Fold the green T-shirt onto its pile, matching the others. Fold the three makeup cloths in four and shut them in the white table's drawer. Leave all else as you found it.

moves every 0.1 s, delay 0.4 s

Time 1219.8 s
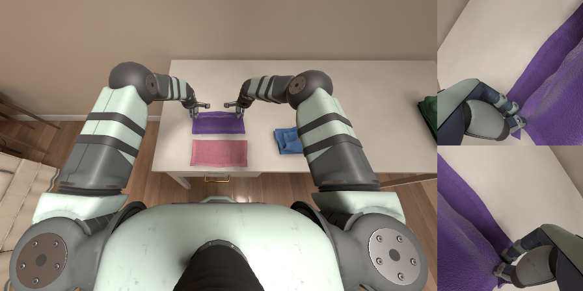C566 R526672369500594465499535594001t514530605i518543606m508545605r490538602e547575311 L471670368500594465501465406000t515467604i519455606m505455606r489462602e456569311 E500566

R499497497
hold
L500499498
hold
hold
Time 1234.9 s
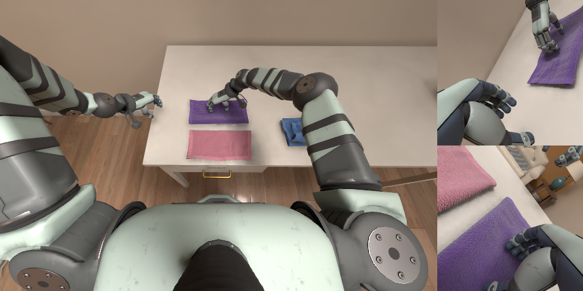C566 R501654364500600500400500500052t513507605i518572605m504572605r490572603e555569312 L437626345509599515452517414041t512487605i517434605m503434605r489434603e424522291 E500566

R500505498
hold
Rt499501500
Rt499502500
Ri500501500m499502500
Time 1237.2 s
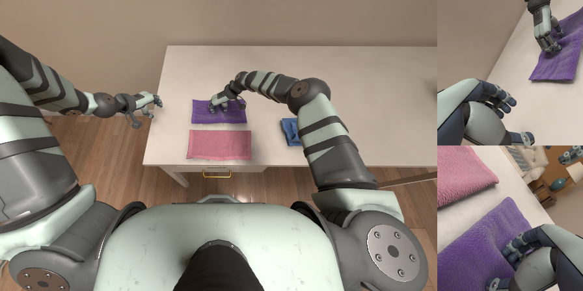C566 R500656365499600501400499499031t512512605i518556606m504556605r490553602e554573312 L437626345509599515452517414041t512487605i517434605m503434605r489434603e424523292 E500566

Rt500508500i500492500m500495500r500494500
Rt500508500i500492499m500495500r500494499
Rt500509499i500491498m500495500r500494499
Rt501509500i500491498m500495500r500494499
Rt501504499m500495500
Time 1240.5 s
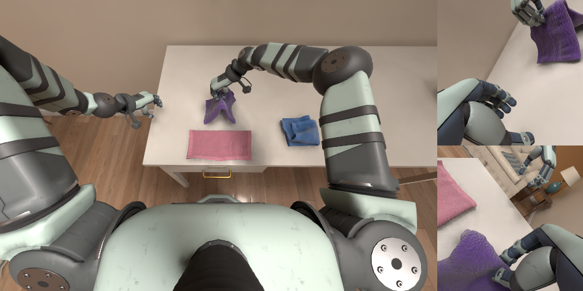C566 R501629364499600500400499499006t513523605i518541605m507542605r489539603e560551310 L437626345509599514452517414041t512487605i517434605m503434605r489434603e424522291 E500566

R501485497
R502492498
hold
R501499499
hold
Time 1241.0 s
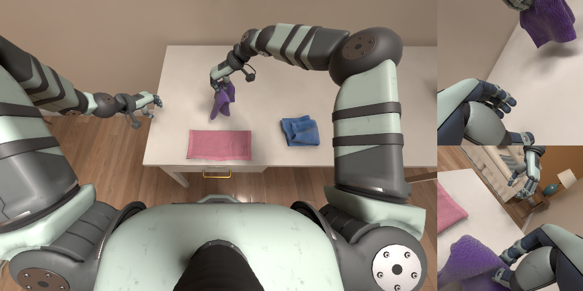C566 R501617363499600500400499499006t513523605i518541605m507542605r489539603e561544307 L437626345509599515452517414041t512487605i517434605m503434605r489434603e424522291 E500566

hold
hold
hold
hold
hold
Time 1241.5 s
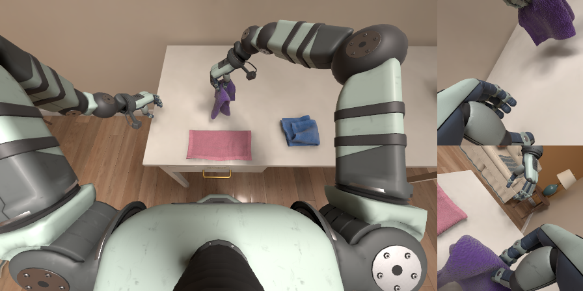C566 R501616363499600500400499499006t513523605i518541605m507542605r489539603e561543307 L437626345509599514452517414041t512487605i517434605m503434605r489434603e424522291 E500566

hold
hold
hold
hold
hold
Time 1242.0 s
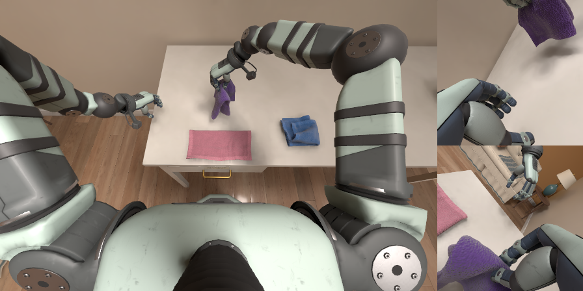C566 R501616363499600500400499499006t513523605i518541605m507542605r489539603e561543307 L437626345509599514452517414041t512487605i517434605m503434605r489434603e424522291 E500566

hold
hold
hold
hold
hold
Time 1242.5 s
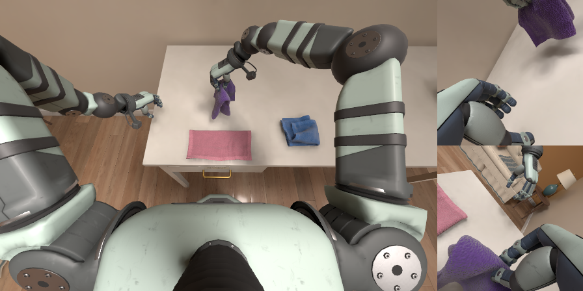C566 R501616363499600500400499499006t513523605i518541605m507542605r489539603e561543307 L437626345509599514452517414041t512487605i517434605m503434605r489434603e424522291 E500566

hold
hold
hold
R505503498500500501500
R509507498500500503500
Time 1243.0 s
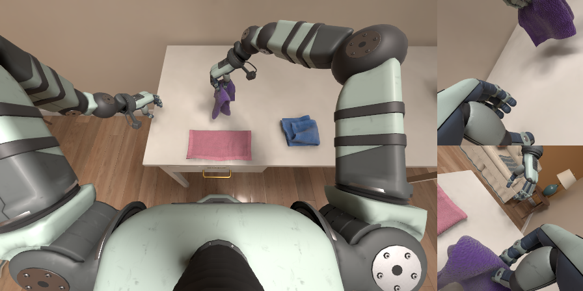C566 R501616363499600500400499499006t513523605i518541605m507542605r489539603e561543307 L437626345509599514452517414041t512487605i517434605m503434605r489434603e424522291 E500566

R515511498500500505500
R519513498500500506500
R521514498500500506500t504536483
R522514498500500506500m497490494
R522513498500500505500
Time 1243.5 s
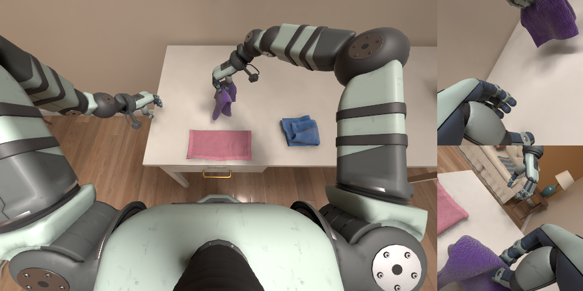C566 R505620363495600500400495499006t513523605i518541605m507542605r489539603e566546307 L437626345509599515452517414041t512487605i517434605m503434605r489434603e424522291 E500566

R521512498500500505500
R522512498500500505500
R522513498500500505500
R521513499500500505500i496478488
R520512499500500505500
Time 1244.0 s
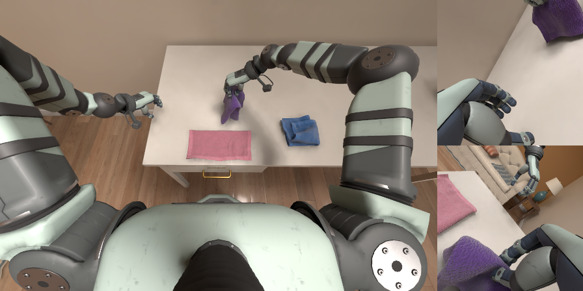C566 R515627362485599500401485499005t513524605i518542605m507542606r489539603e576552307 L437626345508599514452517414041t512487605i517434605m503434605r489434603e424522291 E500566

R516510498500500504500
R512507498500500503500t504536483m497489494
R506503499
hold
Rm499487493
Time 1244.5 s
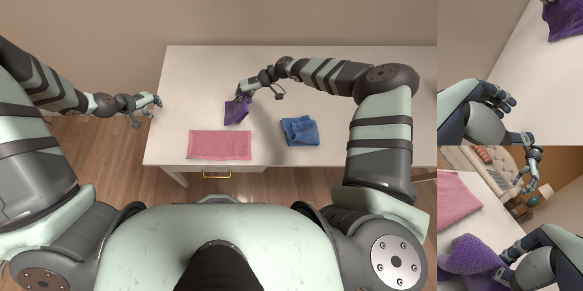C566 R526634362476597499403476500005t513524604i519542605m507543606r489539603e583560305 L437626345508599514452517414041t512487605i517434605m503434605r489434603e424523291 E500566

hold
hold
R504502499
R508505499500500502500
R513509498500500503500
R517511499501500503500
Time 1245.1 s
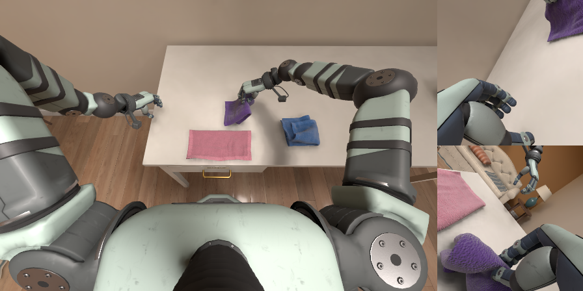C566 R527635362475597499403475499005t513524604i519542606m505543606r489539603e584561305 L437626345508599514452517414041t512487605i517434605m503434605r489434603e424523291 E500566

R518513499501500504500
R518513499500500504500
R518512498500500504500
R518512499500500504500
R518512499500500504500
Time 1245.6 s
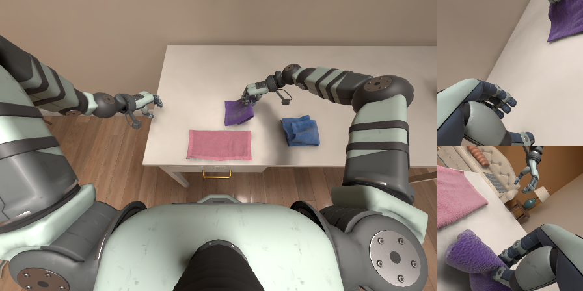C566 R533640362471596500404471499005t513524604i519542606m505543606r489539603e587567304 L437626345508599514452517414041t512487605i517434605m503434605r489434603e424523291 E500566

R517512499500500505500
R518512499500500505500
R519512499500500505500
R519510498500500504500
R518509498500500503500
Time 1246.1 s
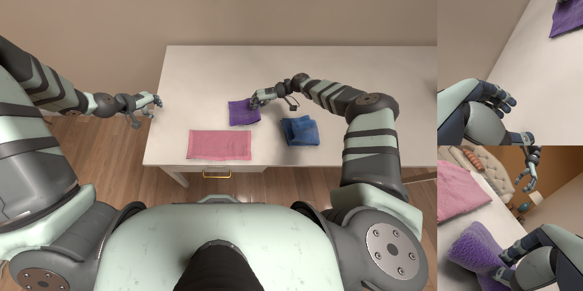C566 R543647362464593500407464499005t513525604i519542606m505543607r489539603e589578302 L437626345508599515452517414041t512487605i517434605m503434605r489434603e424522291 E500566

R514507498500500502500
R510505498500500502500
R506502498
hold
hold
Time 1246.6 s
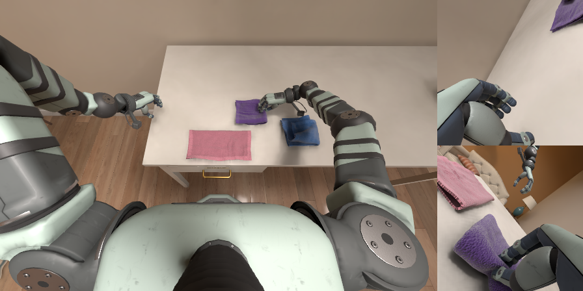C566 R553653363457590499410457499005t513525604i519542606m505543607r489539603e586591300 L437626345508599515452517414041t512487605i517434605m503434605r489434603e424522291 E500566

hold
R500499498500500497500t504532486i496481490m499489494r500501499
R501498498500500494500t502517494i498496497m498501497r500506500
R502498498500501492500t500497499i500514500m499514499r500518500
R502498498500501492500t500489500i499518500m498518499r500520500
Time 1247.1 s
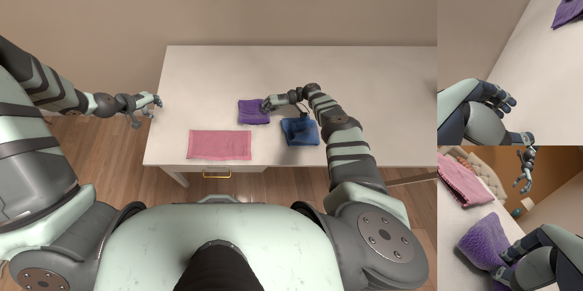C566 R555654363455590500410455499005t513525604i519542606m505543607r489540603e584594300 L437626345508599515452517414041t512487605i517434605m503434605r489434603e424523291 E500566

R502498498500500493500t500487501i499519499m499515499r501517499
R502498498500500493500i499514499m499512499r501510499
R502498498500500492500t500497500i500505499m500505499r501505499
R502497498500500492500m500501500
R501497498500500493500r500501500
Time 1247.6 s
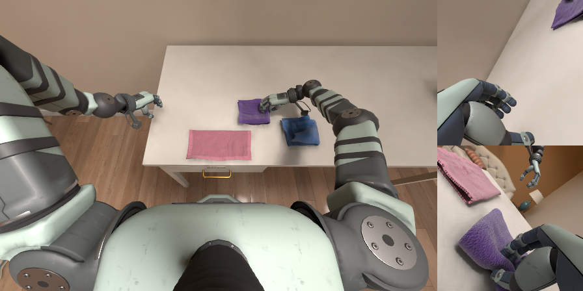C566 R557654362467595500405467499029t513518604i518559606m504560605r489559603e588585301 L437626345508599515452517414041t512487605i517434605m503434605r489434603e424523291 E500566

R502498498500500493500
hold
hold
hold
R500499499
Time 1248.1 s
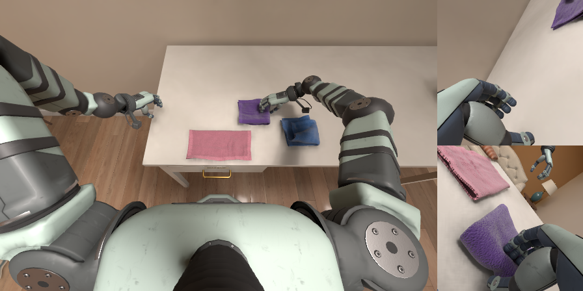C566 R559653362481598499402481500037t513515604i518564605m503564605r490564602e589576302 L437626345508599515452517414041t512487605i517434605m503434605r489434603e424523291 E500566

L501500499500501500500
R500497498501500499500 L507500498500504500500
R502495499 L515501497499507501500
R505493499500502499500 L525502495497511502500
R507490499500503498500 L533504493497515503500
R507488498500503498500 L536505492497516503500
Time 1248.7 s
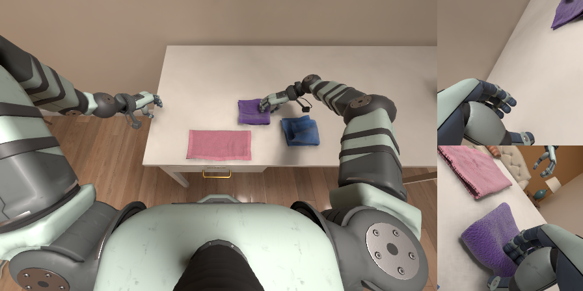C566 R559653362482598499402482500037t513515604i518564605m503564605r490564602e589575303 L438626345509599514450517415041t512487605i517434605m503434605r489434603e424523291 E500566

R507486497500505498500 L535505491497516503500
R507485497499508497500 L532506490498516503500
R507484496499510497500e512479490 L531507488498517503500
R507483494500512497500e514476488 L532508487498517502500
R507482492500512497500e512476489 L532508486498516502500
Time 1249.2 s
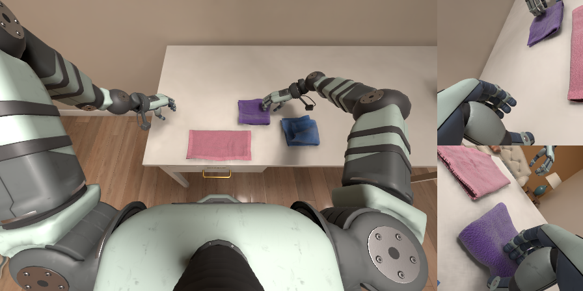C566 R562649362485599501401485504036t513515604i518564605m503564605r490564602e592568301 L454629342507600507430510429041t512487605i517434605m503434605r489434603e435523295 E500566

R508483492499512497500e510479489 L530508486498516503500
R508484491499512497500e512481485 L528508488499516503500
R509486491499514498500e512483484 L524507489499513501500
R509487491499515498500 L520507489499509500500
R509487490498516497500 L518506490500508500500
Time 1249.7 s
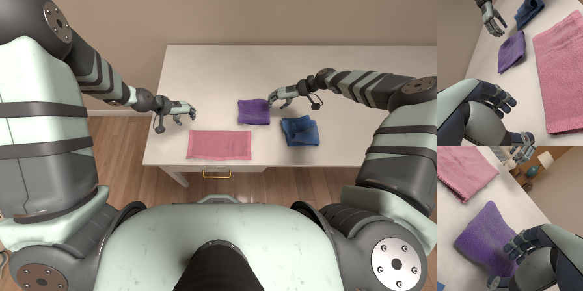C566 R566640360491600502403491524036t513515604i518564605m503564605r490564602e599554295 L471633335502600502411503454041t512487605i517434605m503434605r489434603e447526298 E500566

R510488488498517497500 L517506491501507500500
R511489487499517498500 L516506490500506500500
R511490486499516498500 L514505491500506500500
R509492488499513498500 L510504493500506499500
R506494491499509498500 L505503495500504499500
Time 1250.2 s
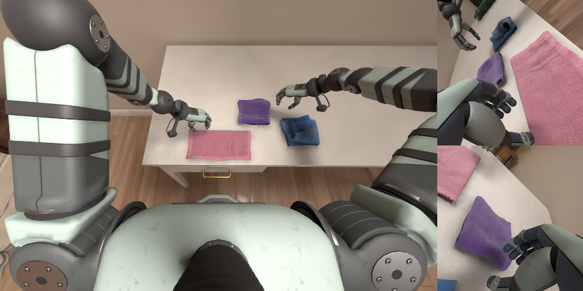C566 R572633355496600501414496551036t513515604i518564605m503564605r490564602e606545285 L483637330500600500404500473041t512487605i517434605m503434605r489434603e454529300 E500566

R502496496499505499500
L500500499
R499499499
hold
hold
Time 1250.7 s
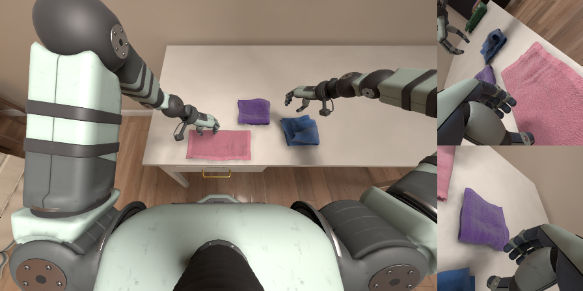C566 R577629350499600500429499570036t513515604i518564605m503564605r490564602e610541277 L489640327500600500402500482041t512487605i517434605m503434605r489434603e457531301 E500566

hold
R498499499 L498499499
L497499499
R498499499
hold
L499500499
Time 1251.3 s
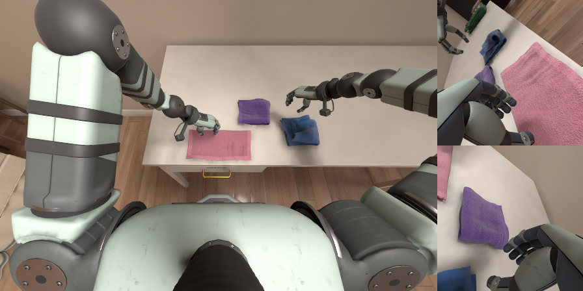C566 R577629350499600500429500570036t513515604i518564605m503564605r490564602e610540277 L490640327500600500402500482041t512487605i517434605m503434605r489434603e457531301 E500566

hold
L500500502501499500500
L501500507501496498500
L502501514501492496500
L504501521502488494500
L506502524503486494500
L507503524503486494500
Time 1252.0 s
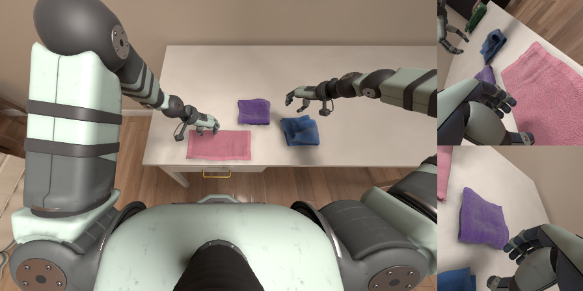C566 R577629350499600500429500570036t513515604i518564605m503564605r490564602e610540277 L490640328501600501402501481041t512487605i517434605m503434605r489434603e457531301 E500566

L508504524503487493500
L509505525503487493500
L509506527503487493500
L511507529505488493500
L513509529506490493500
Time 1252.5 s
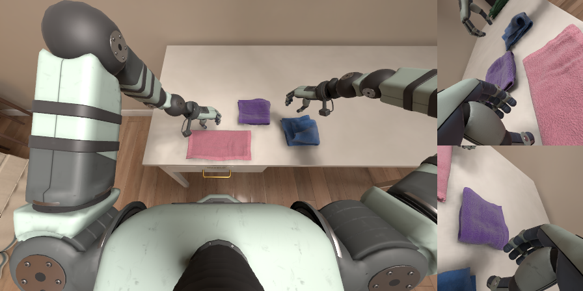C566 R577629350499600500429500570036t513515604i518564605m503564605r490564602e610540277 L493641340511599506409512459041t512487605i517434605m503434605r489434603e453537305 E500566

L514510529505490493500
L512510525504491494500
L510508519504493496500
L506504511503496498500
L502501504
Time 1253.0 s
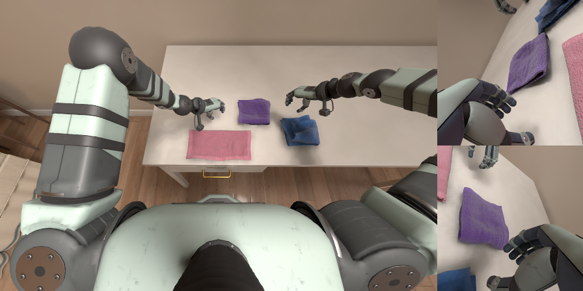C566 R577629350499600500429500570036t513515604i518564605m503564605r490564602e610540277 L500646356522596517423528443041t512487605i517434605m503434605r489434603e452548309 E500566

L500499500501499499500
L499499498
hold
hold
L496492496499498501500t500497500i500503500m500503500r500503500
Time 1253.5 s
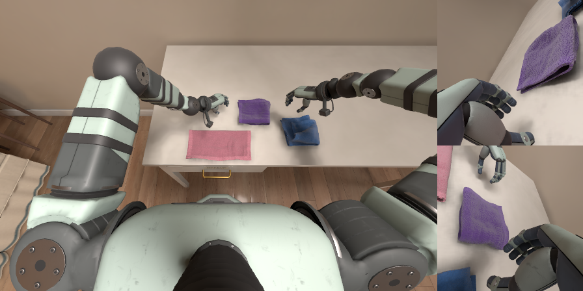C566 R577629350499600500429500570036t513515604i518564605m503564605r490564602e610540277 L504649364525594523430534437041t512487605i517434605m503434605r489434603e453554310 E500566

L493484491499495501500t500494499i500502500m500501500
L486480483499492501500t501484497i500508499m500504499
L479480476498490502500t500499500i500502500m500501500
L476483473498488502500t500494500i500504500m500503500
L476488472498486501500t500507502i500498501m500500501
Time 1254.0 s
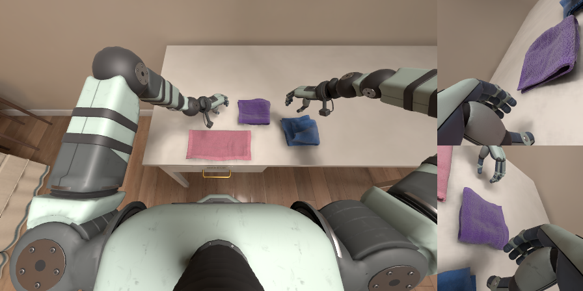C566 R577629350499600500429500570036t513515604i518564605m503564605r490564602e610540277 L504646363524594523432534435038t512486605i517435605m503435605r489435603e453549309 E500566

L476492472498485501500
L474493471499485501500t500505500i500498500
L473493469499487501500
L472494468498488501500
L472495469498488501500
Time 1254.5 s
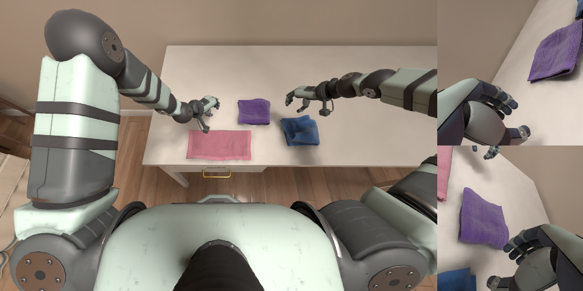C566 R577629350499600500429500570036t513515604i518564605m503564605r490564602e610540277 L492638350517595525448530420029t513480605i517439605m503438605r489437603e450534303 E500566

L473497470499489501500
L478497475499491500500
L484498483499494500500
L491499491
hold
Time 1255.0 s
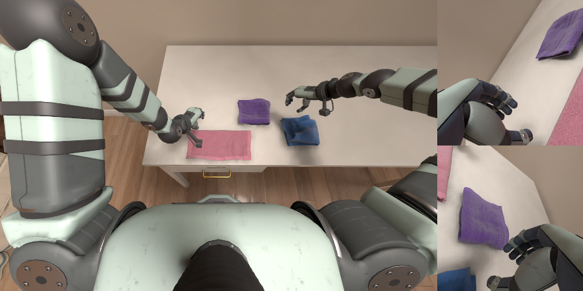C566 R577629350499600500429500570036t513515604i518564605m503564605r490564602e610540277 L476635332509596526470527409034t513484604i517438605m503437606r489437603e448527300 E500566

hold
hold
hold
hold
B495495503
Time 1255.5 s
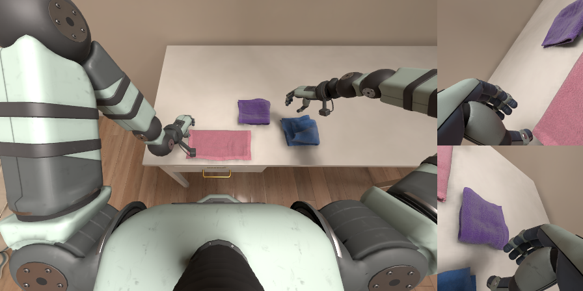C566 R577629350499600500429500570036t513515604i518564605m503564605r490564602e610540277 L472635328507597525475526407034t513484604i517438605m503437606r489437603e447526299 E500566

B487487509
B479478515
B471469519
B464462523
B460458526
B457455529
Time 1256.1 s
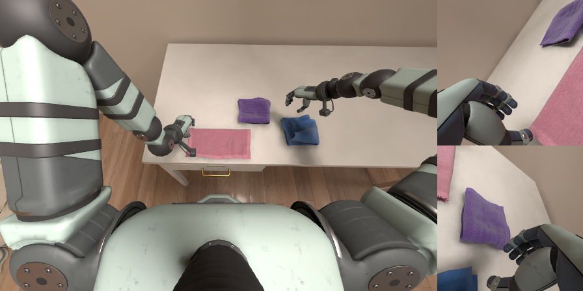C567 R577629349500600499429500570036t513515604i518564605m503564605r490564602e611540275 L472635327508597525475526407034t513484604i517437605m503437606r489437603e449526297 E500566

B457454529
B458455528
B462459526
B466464523
B472471519
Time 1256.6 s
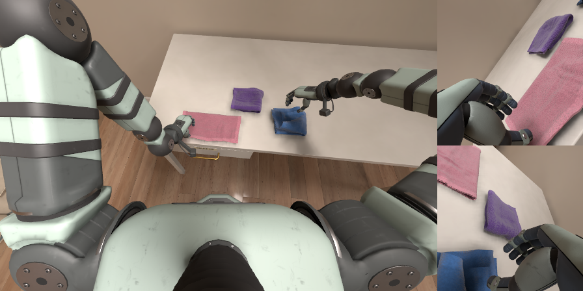C566 R577629350499600500429500570036t513515604i518564605m503564605r490564602e610540277 L472635328507597525475526407034t513484604i517438605m503437606r489437603e448526299 E500566

B480479513
B489488508
hold
hold
hold
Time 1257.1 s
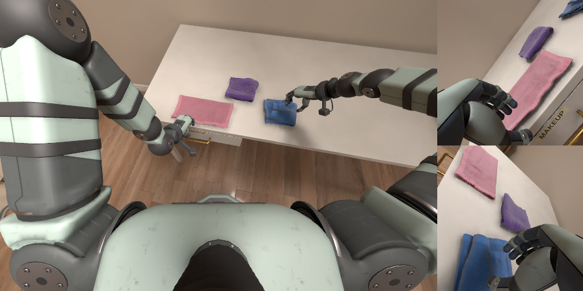C566 R576629351499600500429499570036t513515604i518564605m503564605r490564602e608541279 L471635329507596525475526407034t513484604i517438605m503437606r489437603e446527300 E500566

hold
hold
hold
hold
hold
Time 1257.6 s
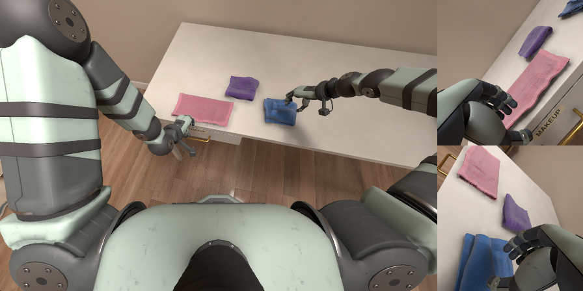C566 R577629350500600500429500570036t513515604i518564605m503564605r490564602e610540277 L472635328507597525475526407034t513484604i517438605m503437606r489437603e448526298 E500566

hold
hold
L498505495502499499500
L497513491505499499500e502522514
L496518490506498499500e531530515
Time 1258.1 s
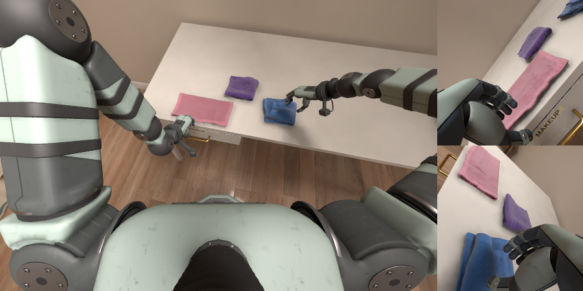C566 R577629350499600500429500570036t513515604i518564605m503564605r490564602e610540277 L472635328507597525475526407034t513484604i517437605m503437606r489437603e447526299 E500566

L495519491506497499500e568535507
L496518492507497499500e568540503
L498522494509498498500e535545506
L497529496511498497500e504550513
L495534497511499497500e488554514
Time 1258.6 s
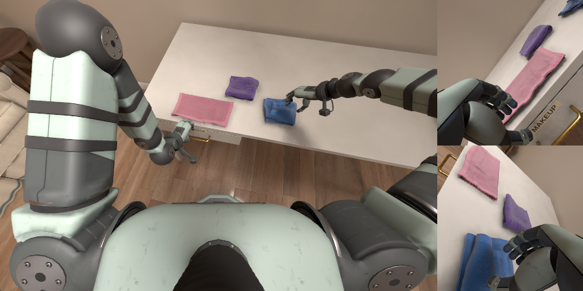C566 R577629350500600500429500570036t513515604i518564605m503564605r490564602e610541277 L471642325508594533478534408034t513484604i517437605m503437606r489437603e462538304 E500566

L495535499511499498500e483552512
L498529500510499498500e484545506
L500521500507500499500e486532503
L500511500504500499500
L499504500
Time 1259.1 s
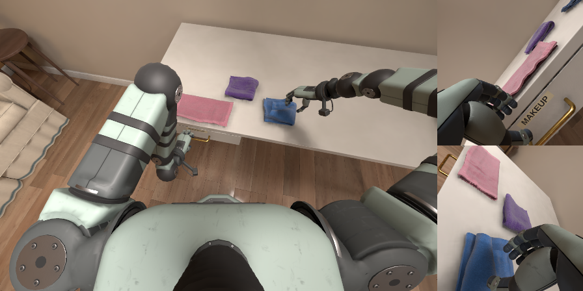C566 R577629350500600500429500570036t513515604i518564605m503564605r490564602e610540277 L470658324511586550482551416034t513484604i517437605m503437606r489437603e468565309 E500566

hold
hold
L500502504t500499500m500501500r500502500
L502506509r500503500
L503511513t500492499i500504499m500503499
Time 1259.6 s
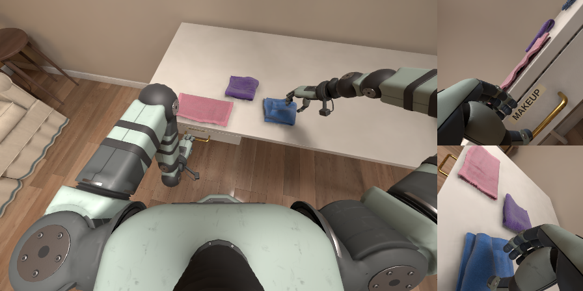C566 R577629350499600500429500570036t513515604i518564605m503564605r490564602e610540277 L469664324512582556484557420034t513484604i517437605m503437606r489437603e464575309 E500566

L504514516t500499500i500501500m500502500
L504516517t500497500i500502500m500502500
L503518516t501489497i500507499m500504499
L502515511t500501500i500499500m500501500
L501511506i500500501
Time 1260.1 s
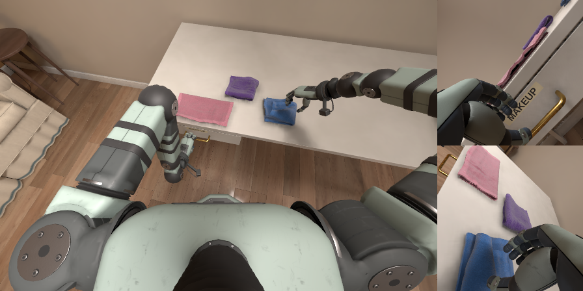C566 R577629350499600500429500570036t513515604i518564605m503564605r490564602e610540277 L471668330512582556483557420027t513479604i517440605m503440605r489439603e463577309 E500566

L500506502i500497501m500498501
Lm500499500
hold
hold
L500504503
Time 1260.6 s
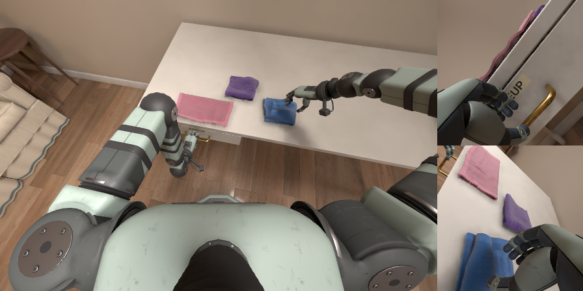C566 R577629350499600500429500570036t513515604i518564605m503564605r490564602e610540277 L472675336512582556483557420027t513480604i517440606m503441605r489440603e461582309 E500566

L501509506
L500512507
L500511506
L500506504
hold
hold
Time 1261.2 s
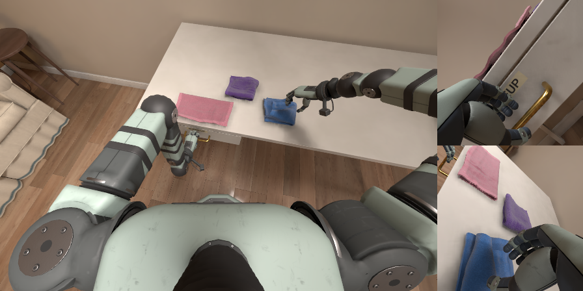C566 R577629350499600500429500570036t513515604i518564605m503564605r490564602e610540277 L473678338512582556483557420028t513481604i517440605m503441605r489440603e461585308 E500566

hold
Lt500497500i500504500m500503500r500504500
Lt500496500i500506500m500505500r500506500
Lr500506500
Lt500497501i500506500m500505500r500506500
Lt500497501i500506500m500505500r500506500
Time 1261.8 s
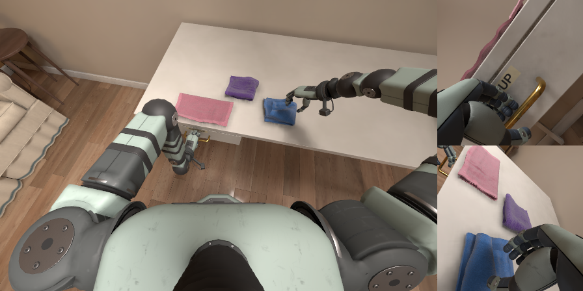C566 R577629350499600500429500570036t513515604i518564605m503564605r490564602e610540277 L473681339512582556483557420027t513480604i517441605m503441605r489440603e461586308 E500566

Lt500497500i500506500m500505500r500506500
Lt500495500i500506500m500505500r500506499
Lt500494500i500506500m500505500r500506499
Li500506500m500505500
Lt500494500i500505499m500505500r500501500
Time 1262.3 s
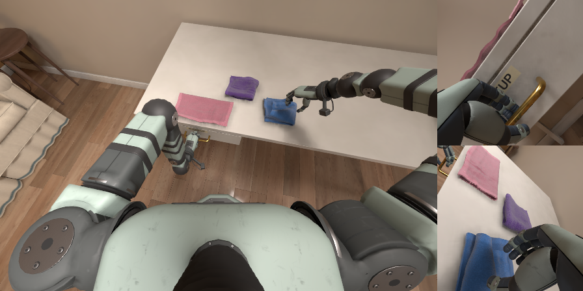C566 R577629350499600500429500570036t513515604i518564605m503564605r490564602e610540277 L473681339512582556483557420013t513475605i517450606m503449605r489450603e461586308 E500566

L499500498t500494500i500502499m500505500
Lt500492498i500507498m500502499r501502499
Lt502479491i499515494m500505497r501505498
Lt504468481i498524488m501509494r501507497
Lt505466478i496526486m501510494
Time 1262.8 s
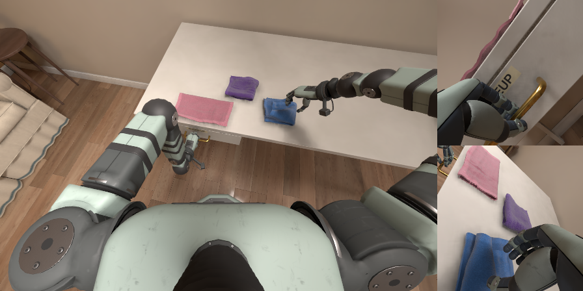C566 R577629350499600500429500570036t513515604i518564605m503564605r490564602e609540277 L473681340512582556483557420002t513469605i518455606m503455606r489453603e461586308 E500566

Lt505465478i493525486m501510494r501506497
Lt505467480m500508496
Lt505468480i497526486
hold
L499497495
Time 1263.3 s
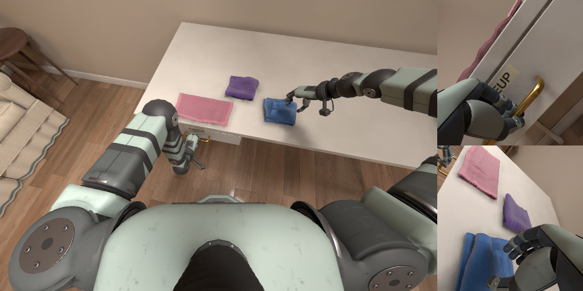C566 R577629349499600500429500570036t513515604i518564605m503564605r490564602e610540276 L473681339512582556483557419000t513464603i518456606m504458604r490455602e461586307 E500566

L498498492500500501500
L497499487499500501500
L496499481498500501500
L495499478496500501500
L495499477495500501500
L495499478495500501500
